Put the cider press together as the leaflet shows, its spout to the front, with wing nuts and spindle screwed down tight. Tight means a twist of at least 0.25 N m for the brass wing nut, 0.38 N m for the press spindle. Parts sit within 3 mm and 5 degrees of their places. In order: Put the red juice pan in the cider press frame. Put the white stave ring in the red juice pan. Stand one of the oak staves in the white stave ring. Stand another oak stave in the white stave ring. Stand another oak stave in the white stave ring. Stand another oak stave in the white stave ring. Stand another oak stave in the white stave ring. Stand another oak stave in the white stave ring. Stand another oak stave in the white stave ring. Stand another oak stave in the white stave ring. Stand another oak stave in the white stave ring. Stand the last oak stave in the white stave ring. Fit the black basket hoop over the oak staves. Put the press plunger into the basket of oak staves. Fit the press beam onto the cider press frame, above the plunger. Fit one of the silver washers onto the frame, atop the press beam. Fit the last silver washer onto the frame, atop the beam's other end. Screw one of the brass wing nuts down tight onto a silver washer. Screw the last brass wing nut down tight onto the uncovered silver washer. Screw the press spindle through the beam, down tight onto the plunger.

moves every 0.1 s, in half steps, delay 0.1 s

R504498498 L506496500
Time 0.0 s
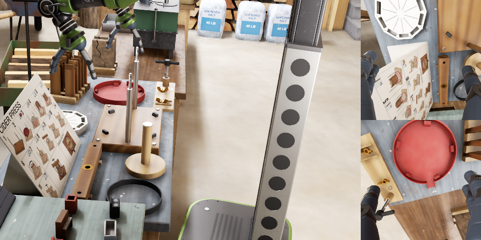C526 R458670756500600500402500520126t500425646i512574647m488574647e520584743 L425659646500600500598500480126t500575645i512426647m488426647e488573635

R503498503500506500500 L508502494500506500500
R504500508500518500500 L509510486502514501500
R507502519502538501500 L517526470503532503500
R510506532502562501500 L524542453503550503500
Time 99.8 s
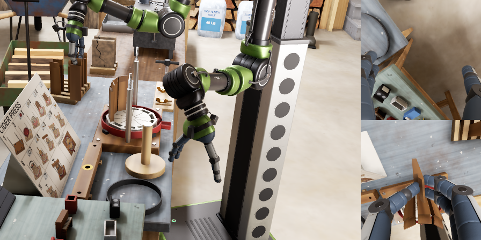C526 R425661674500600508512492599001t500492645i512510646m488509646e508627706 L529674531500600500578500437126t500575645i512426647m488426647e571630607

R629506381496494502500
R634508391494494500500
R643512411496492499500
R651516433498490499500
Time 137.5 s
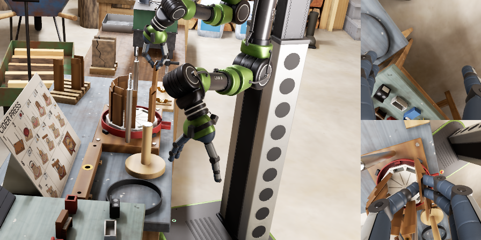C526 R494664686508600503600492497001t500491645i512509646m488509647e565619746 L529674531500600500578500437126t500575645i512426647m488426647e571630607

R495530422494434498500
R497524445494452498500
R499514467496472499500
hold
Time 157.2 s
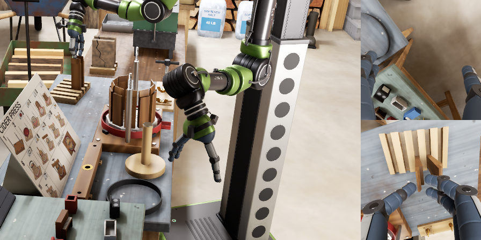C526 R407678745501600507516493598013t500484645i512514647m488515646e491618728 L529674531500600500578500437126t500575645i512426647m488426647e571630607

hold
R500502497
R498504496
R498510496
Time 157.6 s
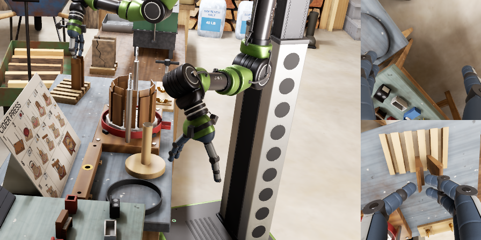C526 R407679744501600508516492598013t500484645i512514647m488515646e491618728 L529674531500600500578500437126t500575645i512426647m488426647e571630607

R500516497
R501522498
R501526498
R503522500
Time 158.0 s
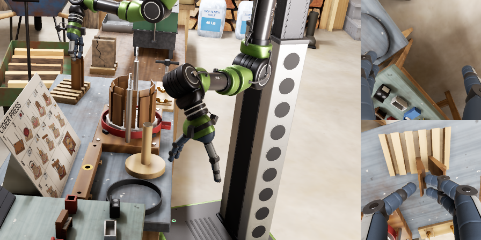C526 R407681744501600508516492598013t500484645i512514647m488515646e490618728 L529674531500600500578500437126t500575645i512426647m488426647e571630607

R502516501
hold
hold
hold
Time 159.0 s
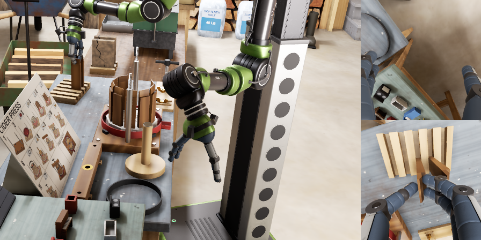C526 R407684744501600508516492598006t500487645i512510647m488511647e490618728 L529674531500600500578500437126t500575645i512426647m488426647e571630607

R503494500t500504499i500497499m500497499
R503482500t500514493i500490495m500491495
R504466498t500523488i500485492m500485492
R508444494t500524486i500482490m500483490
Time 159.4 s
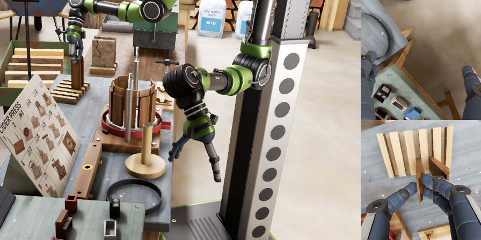C526 R407683744501600508516492598002t500489645i512508647m488508646e490618728 L529674531500600500578500437126t500575645i512426647m488426647e571630607

R520428483501502498500t500523487m500482491
R546418461501508498500
R573416436501514498500t500522488
R599422414500518500500
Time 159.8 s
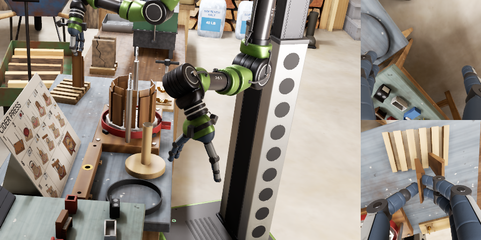C526 R411672741501600508518492598001t500490644i512508646m488508646e497622725 L529674531500600500578500437126t500575645i512426647m488426647e571630607

R615430398500520500500
R623438392501520498500
R627442390501522498500
R628446388504522498500
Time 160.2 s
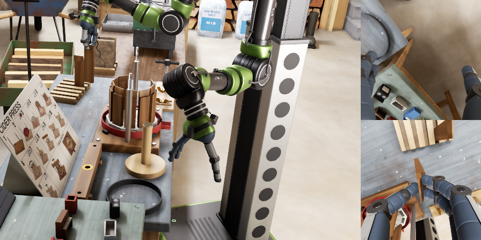C526 R429660724502600509529491595001t500490644i512508646m488508646e516628717 L529674531500600500578500437126t500575645i512426647m488426647e571630607

R630448390504522498500
R630450390507522498500
R631454391508522496500
R633466398508522496500
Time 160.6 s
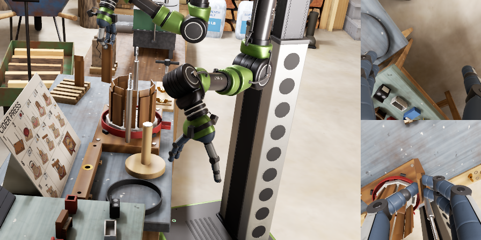C526 R449652706504599513540487591001t500490644i512508646m488508646e535630713 L529674531500600500578500437126t500575645i512426647m488426647e571630607

R631486407508522494500
R627520421501522496500
R618552435497520497500
R602580450492518501500
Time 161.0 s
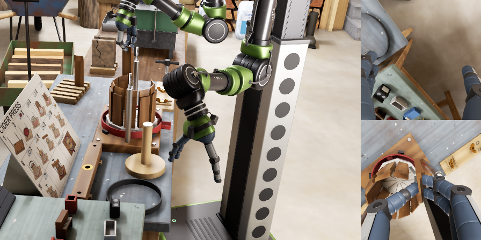C526 R470651691508598516551483584001t500490644i512508646m488508646e554628719 L529674531500600500578500437126t500575645i512426647m488426647e571630607

R585592464489514504500
R563584478488512505500
R544564488490508505500
R526538494
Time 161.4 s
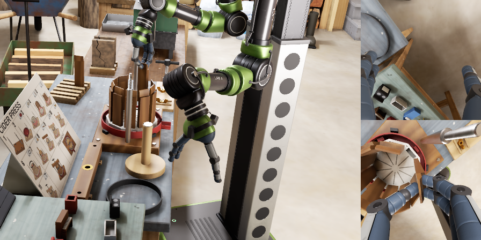C526 R484665685507599510558488580001t500490644i512508646m488508646e569622728 L530674531500600500578500437126t500575645i512426647m488426647e571630607

hold
hold
hold
hold
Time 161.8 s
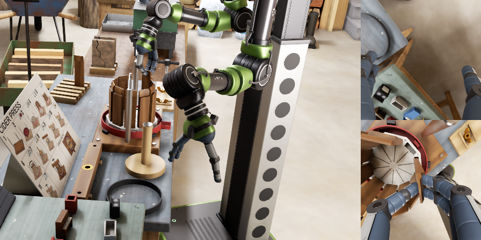C526 R486668684506599509559489580001t500490644i512508646m488508646e570621730 L529674531500600500578500437126t500575645i512426647m488426647e571630607

hold
hold
R500500503t500521489i500481490
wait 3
R500502503
R502506504
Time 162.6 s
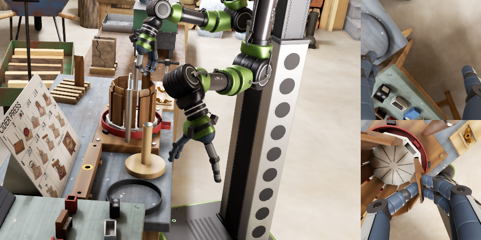C526 R486669684506599508559490580001t500490644i512508646m488508646e571621729 L529674531500600500578500437126t500575645i512426647m488426647e571630607

R500508506
R500506506
R502506504
R502506504
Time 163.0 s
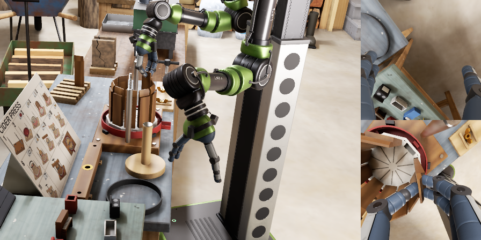C526 R486670685506599508559489580001t500490644i512508646m488508646e571621729 L529674531500600500578500437126t500575645i512426647m488426647e571630607

R502508501500502500500
R502510501
R502512501
R502514501
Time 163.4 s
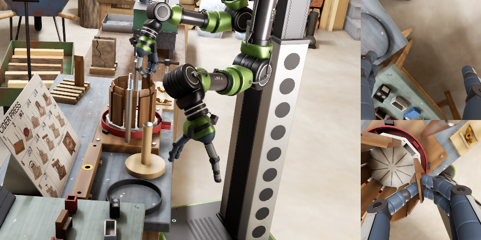C526 R486672685507599508560489580001t500490644i512508646m488508646e571621729 L529674531500600500578500437126t500575645i512426647m488426647e571630607

R500514500502500501500
R501514498
R501512498
R501512498
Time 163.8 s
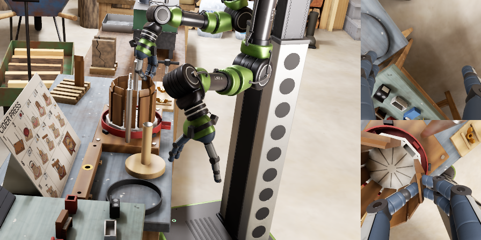C526 R486674685506599509560489579001t500490644i512508646m488508646e571621730 L529674531500600500578500437126t500575645i512426647m488426647e571630607

R501512498503500500500
R501510498
R500506500
R500504500
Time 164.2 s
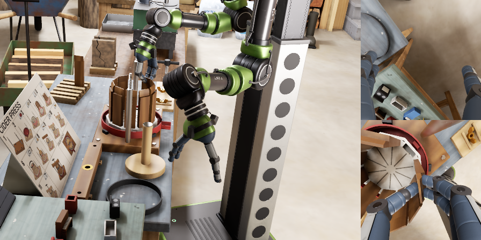C526 R486676684506599510560488579001t500490644i512508646m488508646e570621730 L529674531500600500578500437126t500575645i512426647m488426647e571630607

R502502501
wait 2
R502500501t500511496i500490496m500490496
R502498501t500499500i500499500m500499500
R502486501t500499500i500501500m500501500
R499472502t500498500i500503500m500503500
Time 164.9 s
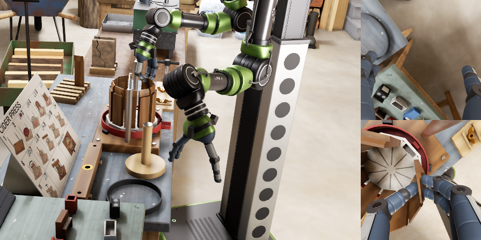C526 R486675684506599510560488579004t500488645i512509647m488509646e570621730 L529674531500600500578500437126t500575645i512426647m488426647e571630607

R492456504500498500500t500498499i500503499m500503499
R476446506500496500500
R443444515501492498500t500499500i500504500m500503500
R411450525503488497500t500499501
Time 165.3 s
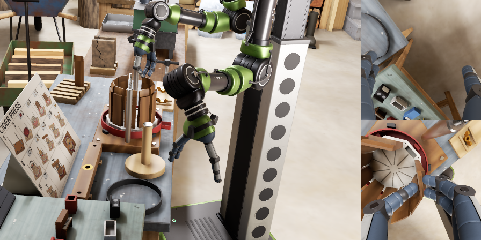C526 R483669685506599510559488580008t500486644i512512646m488512646e569622729 L530674531500600500578500437126t500575645i512426647m488426647e571630607

R391464536503484497500m500502501
R388480549501484498500t500499501m500502501
R389492569500482500500
R392498587499482502500t500499500
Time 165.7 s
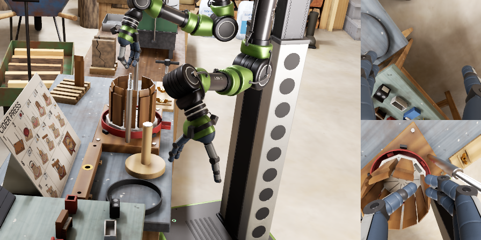C526 R464663692506599512551487585012t500485645i512514646m488514647e551629716 L529674531500600500578500437126t500575645i512426647m488426647e571630607

R390502609499480502500t500499500
R387504624496478502500
R384506635496478502500
R383508639496476502500
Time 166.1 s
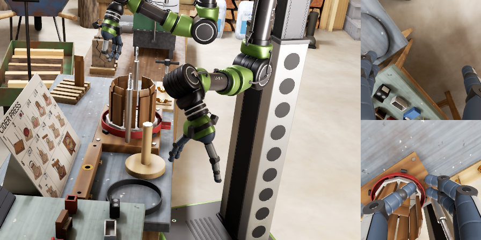C526 R445664711505599510540489591013t500484645i512514646m488515647e532630713 L530674531500600500578500437126t500575645i512426647m488426647e571630607

R383510642499476502500
R384510643499476502500
R387512643499476502500
R390518640497478503500
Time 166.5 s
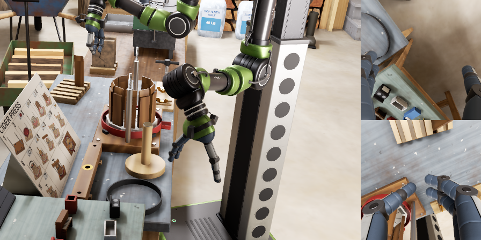C526 R428666731503600509529491595013t500484645i512514646m488515647e515628718 L529674531500600500578500437126t500575645i512426647m488426647e571630607

R400536625499480502500
R415550606499482502500
R442556572
R468552541
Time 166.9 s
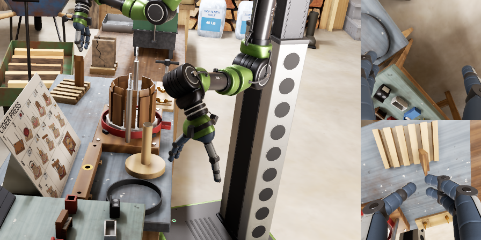C526 R411673751502600507518493598013t500484645i512514646m488515647e494620729 L529674531500600500578500437126t500575645i512426647m488426647e571630607

R489536517
R499518504502498501500
hold
hold
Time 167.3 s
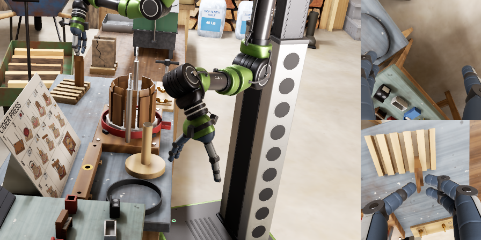C526 R408678755502600507516492598013t500484645i512514646m488515647e489617733 L529674531500600500578500437126t500575645i512426647m488426647e571630607

hold
hold
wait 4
R501504498
R500512497
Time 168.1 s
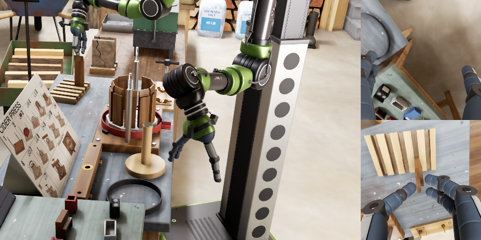C526 R408679755502600508516492598013t500484645i512514646m488515647e489617733 L529674531500600500578500437126t500575645i512426647m488426647e571630607

R500522497
R500526497
R501524498
R501520498
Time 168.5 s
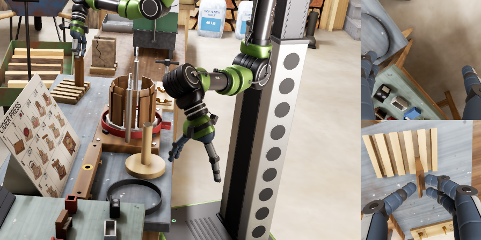C526 R408683754502600508516492598013t500484645i512514646m488515647e489616733 L529674531500600500578500437126t500575645i512426647m488426647e571630607

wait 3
R503498500
hold
hold
R503500500t500504500i500496500m500495500
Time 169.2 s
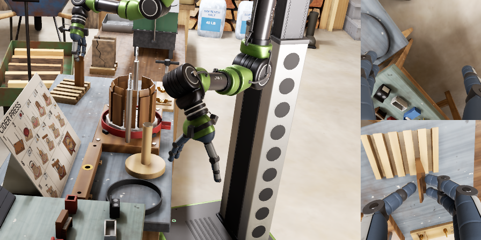C526 R408684754502600508516492598013t500484645i512514646m488515647e488616733 L529674531500600500578500437126t500575645i512426647m488426647e571630607

hold
Rt500504500i500496500m500494500
Rt500504500i500495500m500494500
R503496500t500504500m500494499
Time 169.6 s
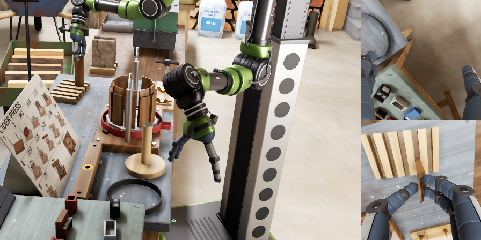C526 R408685754502600508516492598005t500488645i512510647m488510647e488616733 L529674531500600500578500437126t500575645i512426647m488426647e571630607

R503494500t500499500i500495500m500500499
R503480500t500509496i500494497m500492496
R504462498t500518490i500488493m500485493
R511440491t500526485i500483490m500480490
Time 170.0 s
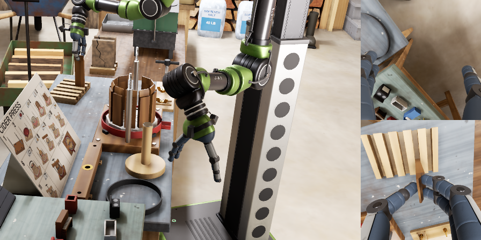C526 R408682754502600508516492598002t500489645i512508646m488508646e489617733 L529674531500600500578500437126t500575645i512426647m488426647e571630607

R522426477500502500500t500524486i500483491
R548418446500504500500t500523488
R573418417500506500500t500522488
R597426391500508500500
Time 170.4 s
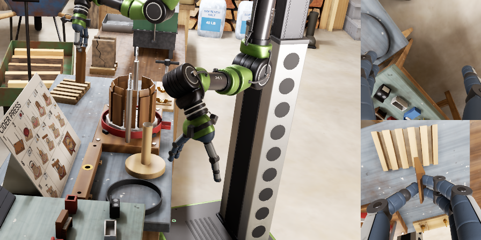C526 R412672749501600508517492598001t500490644i512508646m488508646e493619730 L529674531500600500578500437126t500575645i512426647m488426647e571630607

R610434376503510500500
R618442369501510498500
R621448366501508498500
R622450368501506496500
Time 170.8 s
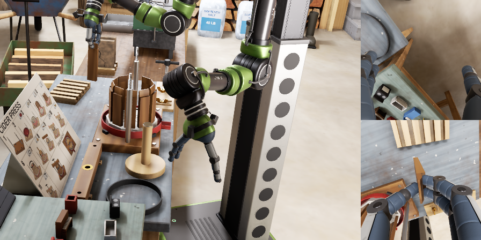C526 R430661729501600509522491597001t500490644i512508646m488508646e510627720 L529674531500600500578500437126t500575645i512426647m488426647e571630607

R622452368501504496500
R622454368505502494500
R624460369508498494500
R626474379512492492500
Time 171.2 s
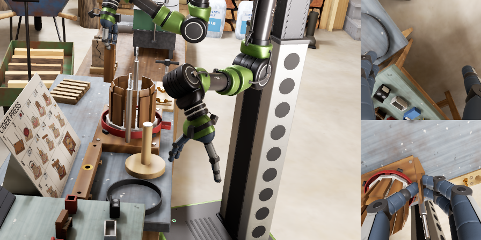C526 R452652705504599513523487596001t500490644i512508646m488508646e532630713 L529674531500600500578500437126t500575645i512426647m488426647e571630607

R623492395515486492500
R609524424514478496500
R591554454508472499500
R564576483497472503500
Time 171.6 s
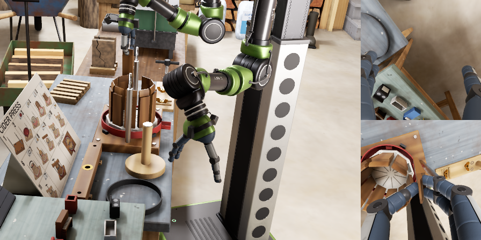C526 R470654691504598521513478597001t500490644i512508646m488508646e547629716 L529674531500600500578500437126t500575645i512426647m488426647e571630607

R540582499489476504500
R520572507482482503500
R509554508480490502500
R503532505485494503500
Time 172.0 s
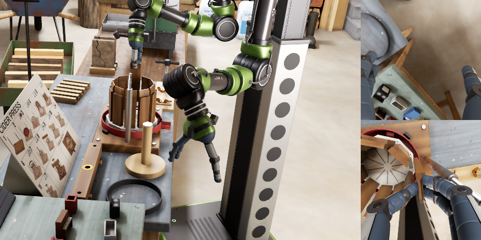C526 R475665691501599516502484599001t500490644i512508646m488508646e556628718 L529674531500600500578500437126t500575645i512426647m488426647e571630607

R503514503492498501500
hold
hold
hold
hold
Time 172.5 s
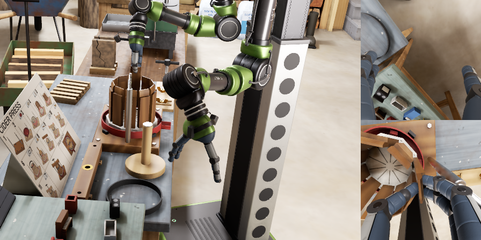C526 R475669691500599511501489599001t500490644i512508646m488508646e558627717 L529674531500600500578500437126t500575645i512426647m488426647e571630607

hold
R500500503
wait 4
R504502498
R504504495500498500500
R505506494
R505508491
